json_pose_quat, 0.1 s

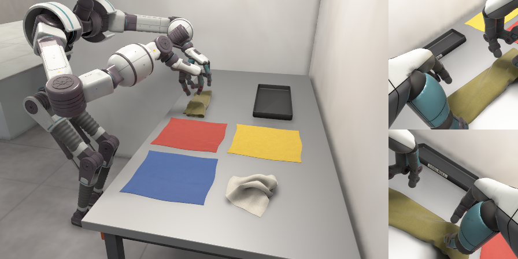R 701 -111 949, 7 14 -99, 98 15 9, 12, tips 21 35 153, 23 81 155, 9 54 93. L 693 40 947, 4 -13 -99, -98 17 -7, 58, tips 21 -5 153, 21 -111 155, 8 -54 93. Base. Camera 1040 -1446 1435, -22 87 -44, 97 24 0
{"right": {"position": [0.701, -0.111, 0.949], "rotation": [0.016, -0.648, -0.758, -0.076], "gripper": 0.012, "thumb": [0.021, 0.035, 0.153], "index": [0.023, 0.081, 0.155], "middle": [0.009, 0.054, 0.093]}, "left": {"position": [0.693, 0.040, 0.947], "rotation": [0.023, 0.640, -0.765, 0.063], "gripper": 0.058, "thumb": [0.021, -0.005, 0.153], "index": [0.021, -0.111, 0.155], "middle": [0.008, -0.054, 0.093]}, "base": [0.000, 0.000, 0.000]}

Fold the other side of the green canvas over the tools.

{"right": {"position": [0.707, -0.111, 0.951], "rotation": [0.043, -0.663, -0.745, -0.061], "gripper": 0.017, "thumb": [0.021, 0.030, 0.153], "index": [0.022, 0.086, 0.155]}, "left": {"position": [0.705, 0.042, 0.952], "rotation": [0.045, 0.651, -0.755, 0.057], "gripper": 0.060, "thumb": [0.021, -0.004, 0.153], "index": [0.021, -0.113, 0.155]}}
